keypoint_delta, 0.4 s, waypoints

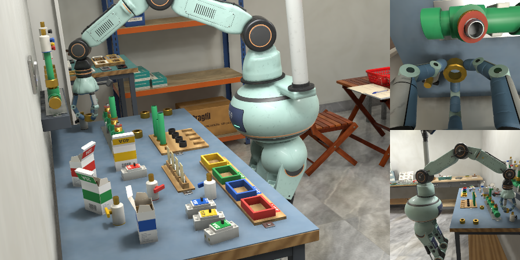R -438 510 1876, -1 100 1, -29 0 -96, 32, tips 0 -23 146, 20 12 146, -22 13 146. Base. Camera 574, -2 30 95, 100 8 0

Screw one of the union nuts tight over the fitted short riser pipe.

R519405487492500487508500513t500521490i475485485m527484485
